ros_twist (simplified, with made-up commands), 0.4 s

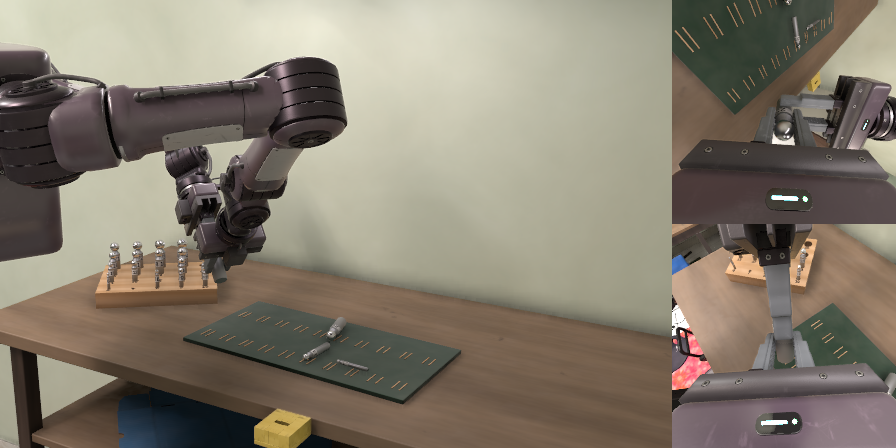R 459 60 147, 12 70 -70, 99 -17 0, 24. L 464 80 161, -12 -69 -71, -13 -70 70, 24. Base. Camera -215 -1150 586, 60 76 -25, 79 -61 2

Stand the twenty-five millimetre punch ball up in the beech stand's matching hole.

right_twist: {linear: {x: 0.001, y: -0.005, z: 0.004}, angular: {x: 0.00, y: 0.00, z: 0.00}}
right_gripper: {position: 0.034}
left_twist: {linear: {x: 0.001, y: 0.006, z: 0.007}, angular: {x: 0.00, y: 0.00, z: 0.00}}
left_gripper: {position: 0.000}
cmd_vel: {linear: {x: 0.000, y: 0.000}, angular: {z: 0.000}}
